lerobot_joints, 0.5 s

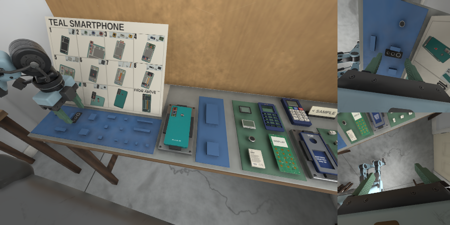R joints 63 131 -5 124 136 -93 22, 286 -408 286, 0 0 -100, 0 -100 0, 110. L joints 133 81 -104 114 -90 86 -51, 433 436 30, 0 0 -100, 99 11 0, 62. Torso joints 323. Base. Head 16 50. Camera 214 21 416, 62 18 -77, 28 -96 0
{"right_j1.pos": 62.7, "right_j2.pos": 131.2, "right_j3.pos": -4.6, "right_j4.pos": 123.8, "right_j5.pos": 136.4, "right_j6.pos": -93.0, "right_j7.pos": 22.0, "right_grip.pos": 100, "left_j1.pos": 133.3, "left_j2.pos": 80.8, "left_j3.pos": -104.4, "left_j4.pos": 113.5, "left_j5.pos": -89.7, "left_j6.pos": 85.9, "left_j7.pos": -51.4, "left_grip.pos": 57, "t1.pos": 322.8, "forward.pos": 0.0, "left.pos": 0.0, "turn_left.pos": 0.0, "pan.pos": 16.0, "tilt.pos": 50.0}

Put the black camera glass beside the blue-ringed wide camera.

{"right_j1.pos": 62.6, "right_j2.pos": 131.3, "right_j3.pos": -4.6, "right_j4.pos": 123.8, "right_j5.pos": 136.4, "right_j6.pos": -93.0, "right_j7.pos": 22.1, "right_grip.pos": 100, "left_j1.pos": 132.7, "left_j2.pos": 81.1, "left_j3.pos": -104.6, "left_j4.pos": 113.2, "left_j5.pos": -90.2, "left_j6.pos": 85.3, "left_j7.pos": -51.5, "left_grip.pos": 57, "t1.pos": 322.8, "forward.pos": 0.0, "left.pos": 0.0, "turn_left.pos": 0.0, "pan.pos": 16.0, "tilt.pos": 50.0}
